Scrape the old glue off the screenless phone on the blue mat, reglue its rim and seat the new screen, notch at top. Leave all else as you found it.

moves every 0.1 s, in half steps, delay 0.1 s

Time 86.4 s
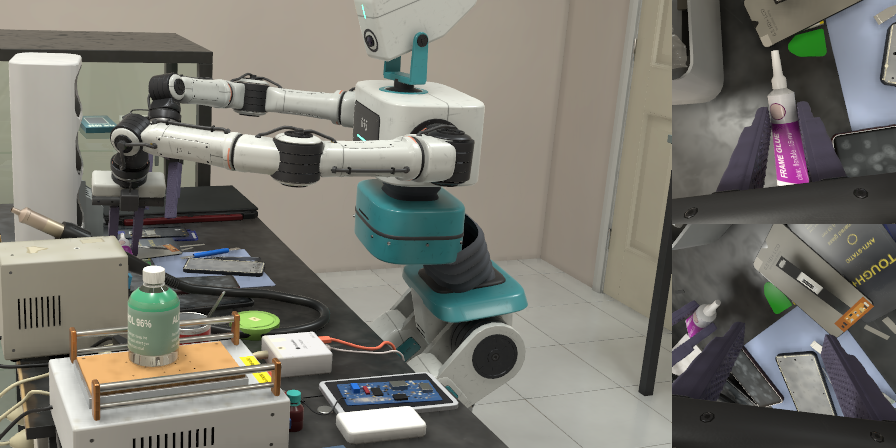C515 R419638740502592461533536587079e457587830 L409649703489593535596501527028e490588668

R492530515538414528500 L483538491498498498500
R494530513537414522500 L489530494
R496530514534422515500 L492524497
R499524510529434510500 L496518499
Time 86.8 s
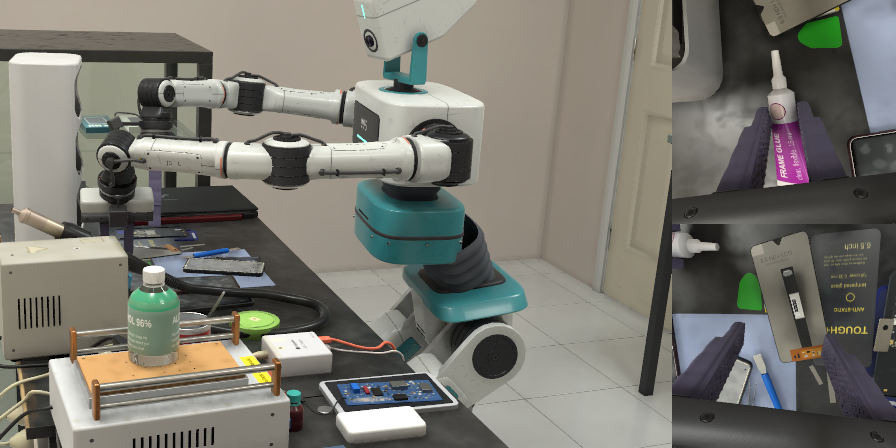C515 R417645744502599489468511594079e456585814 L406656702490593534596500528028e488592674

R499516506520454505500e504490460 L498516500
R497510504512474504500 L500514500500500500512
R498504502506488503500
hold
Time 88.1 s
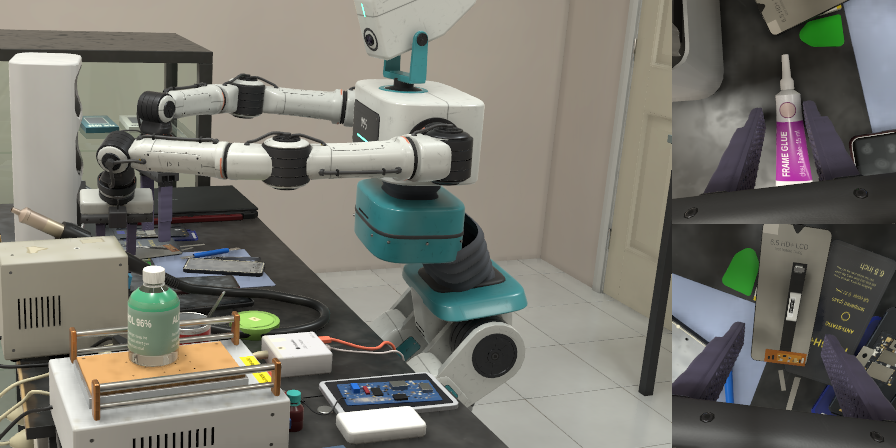C515 R418651745500600500446500584079e456585809 L407654702490593534596500528040e488591674

R509534505 L549432471521480493540
R504524501 L560434476541464484540
R500520500 L565438487561452472540e566516406
R500516500 L567442500572446462527e573532416
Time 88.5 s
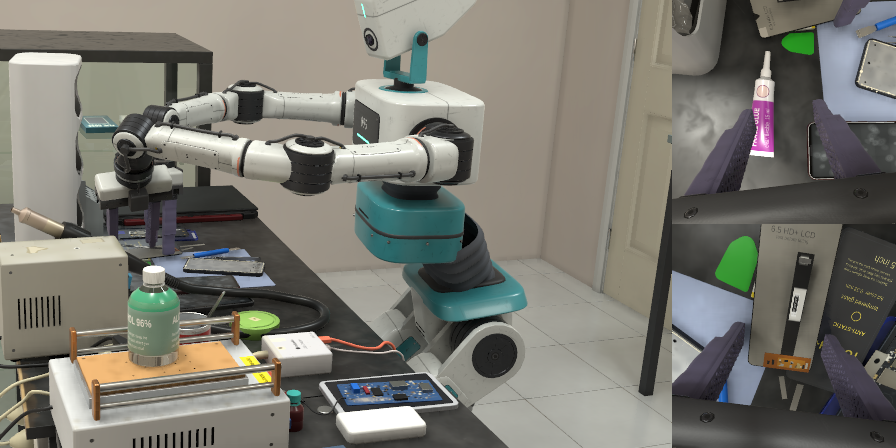C515 R420658746500600500445500584079e456589812 L419638696489582556585479548079e502590650

L572446508576448452500e575542426
R500504500500500500495 L575450513579454445500
L578454519580462439500
L579460524578472434500e578584467
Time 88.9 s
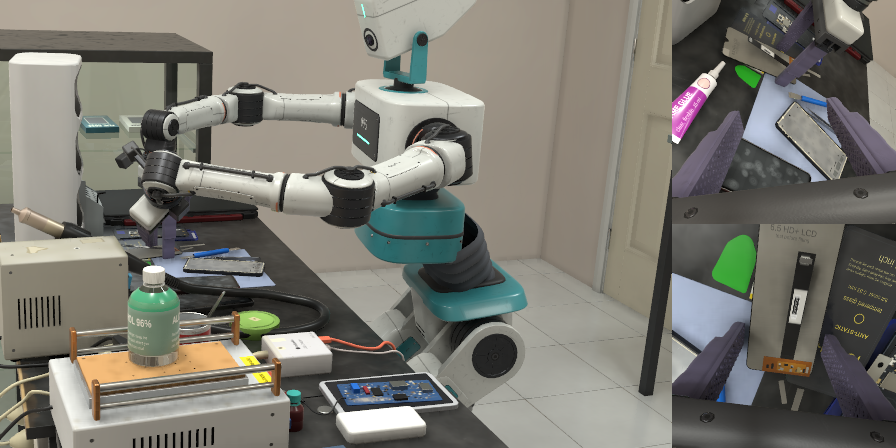C515 R420659746500600500445500584074e456590812 L436627699488544589547423544086e519600635

R500500500500500500495 L575468527572482436500e569600486
L567476524563490442500e563596499
R500500500500500500495 L550484517546496458500e546568505
L531490510528500474500e527542506
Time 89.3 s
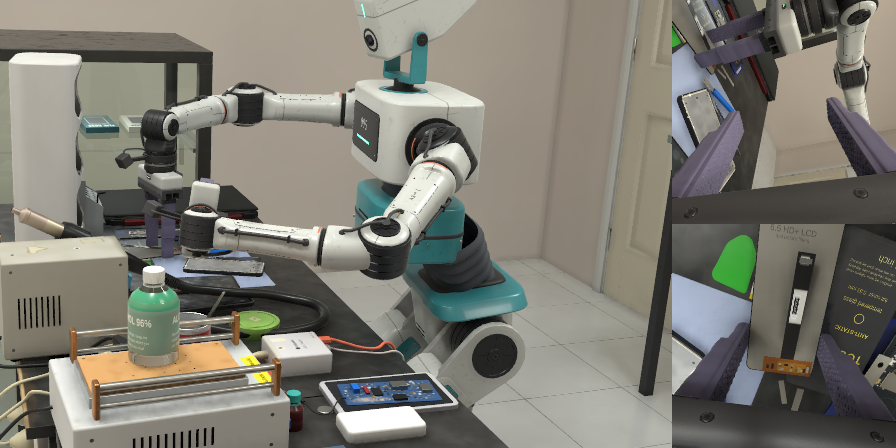C515 R420659746500600500445500584070e456590812 L450621704488506599506400507086e533618633

R500500500500500500495 L513496506514500488500
hold
L500500500
hold
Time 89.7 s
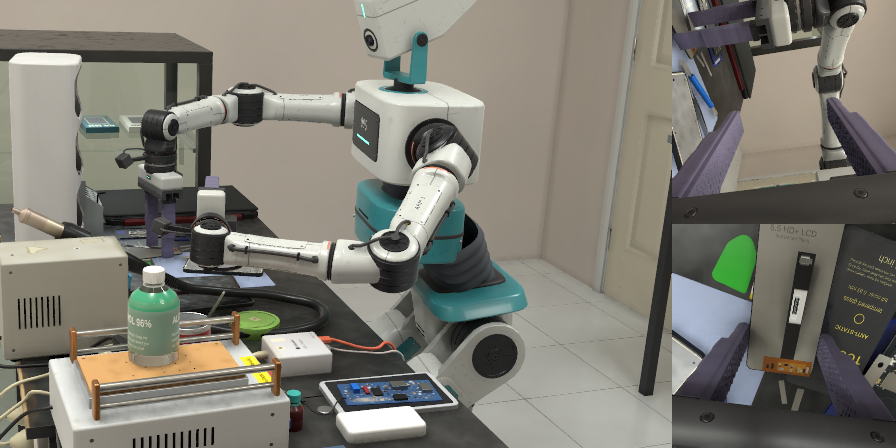C515 R420659746500600500445500584070e456590812 L452620704488500599501400501086e535621634

hold
R500488500
R500474500
R500456500
R504444499496502497500
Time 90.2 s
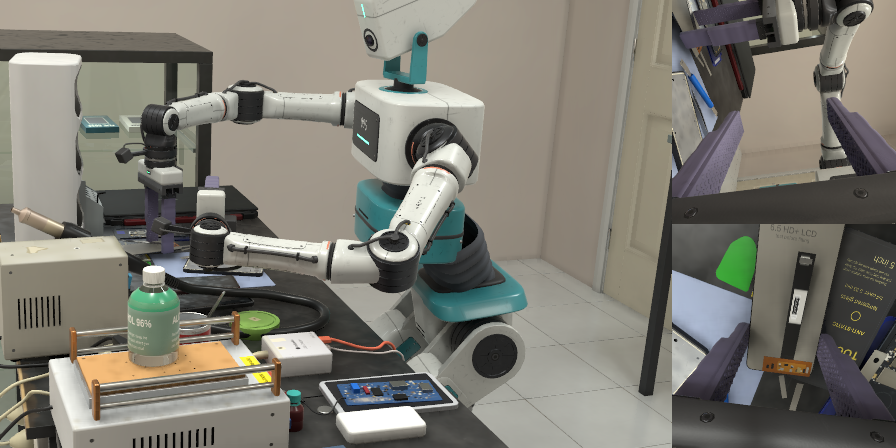C515 R420655746500600500445500584070e456589812 L452620704488500599501400501086e535621634

R518440488485504494500e500476526
R533444479469508490500e499490552
R549456467452512483500e502516583
R562466460439514477500e506542600
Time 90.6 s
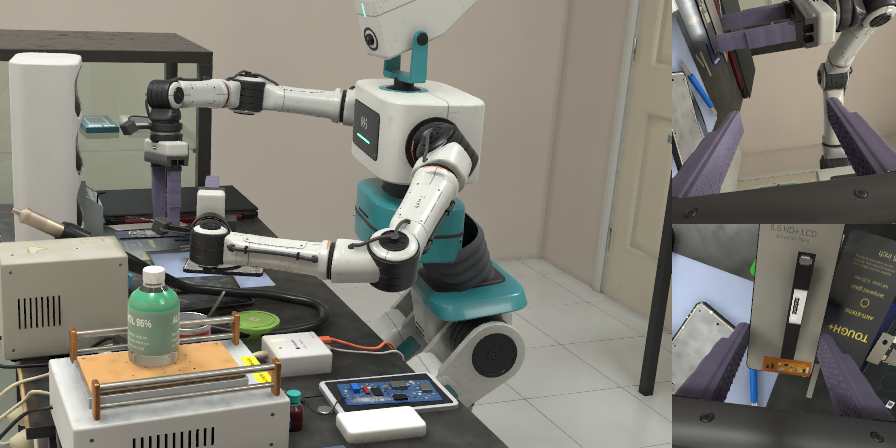C515 R427642741507597477451523584070e456586823 L452620704488500599501400501086e535621634

R565466459433516474500e515562603
R565464459433516474500e525570596
R563466458433516474500e534578588
R561464458431516474500e543582581
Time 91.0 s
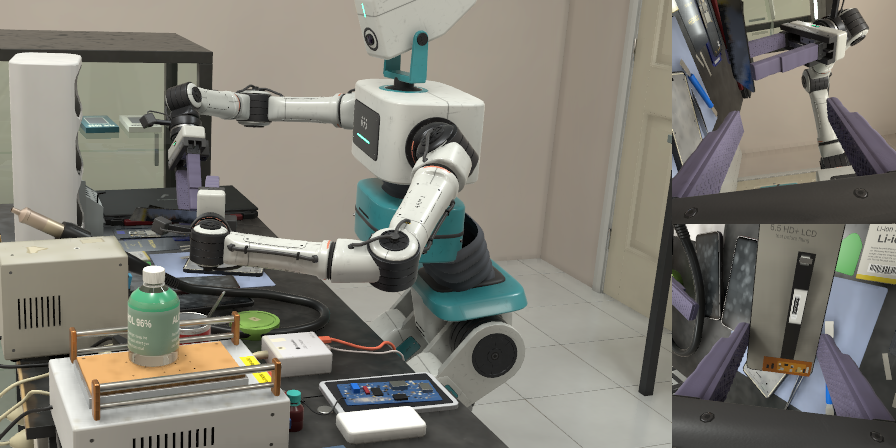C515 R439635733516576438466564569070e459596840 L452620705488501599501400501086e535621634

R560460462431516474500e551584570
R559460466431516474500e557590557
R557458468433516474500
R553460471439514477500
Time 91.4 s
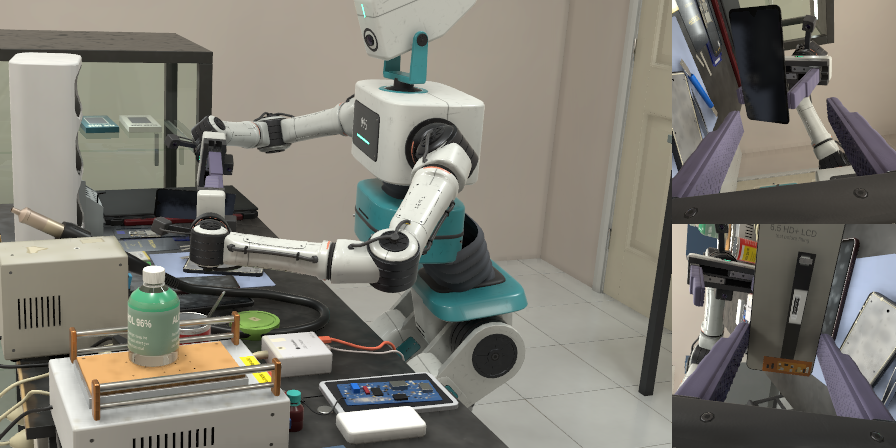C515 R454625724516526405491597524070e473619857 L452620704488501599501400501086e535621634

R539470479456512484500
R524482487471508490500
R513492494484504496500
hold
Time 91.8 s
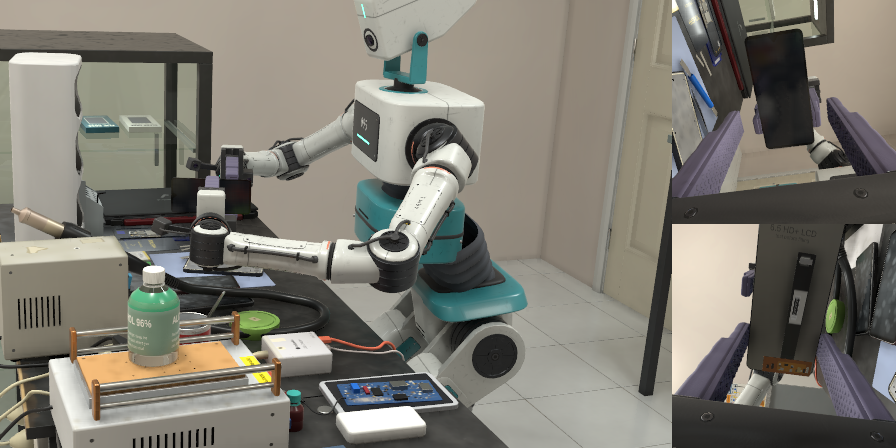C515 R460621721511500401500600500070e481632857 L452620704488500599501400501086e535621634

hold
hold
L499500510
L499500520500502498500e495514509
L497502536e490524517
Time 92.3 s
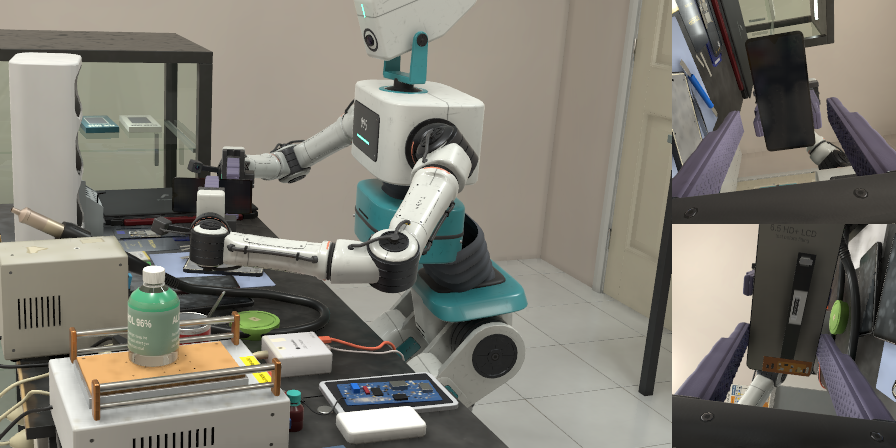C515 R460621721511500401500600500070e481632857 L452620706489501599500400501086e534622635

L495500548e487528520
L493500549e487528520
L494500544500502500500
L495500532
